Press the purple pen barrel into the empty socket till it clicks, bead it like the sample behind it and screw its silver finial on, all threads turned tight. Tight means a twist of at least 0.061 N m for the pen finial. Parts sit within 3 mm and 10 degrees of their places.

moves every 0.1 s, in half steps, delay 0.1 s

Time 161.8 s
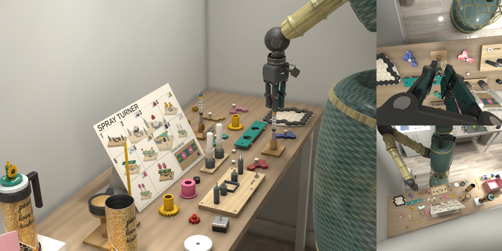C524 R571680694500600500431500428019e664552667

R499500498498394501500
R500502500498396501500
R500502500500396500500e536554539
R499500498500394500500
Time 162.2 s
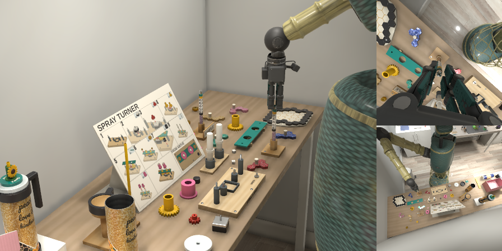C524 R571680694500600500502500400019e674563677

R500500500497394499500
R500500500497396499500e524548532
R499500498500396500500
R500500500500394500500e520544525
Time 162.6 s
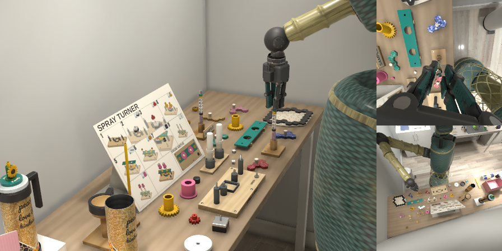C524 R571680694500600500572500431019e680573684

R499500498498394501500
R497502499498396501500e518542522
R500502500500396500500
R500500500500394500500e513536518
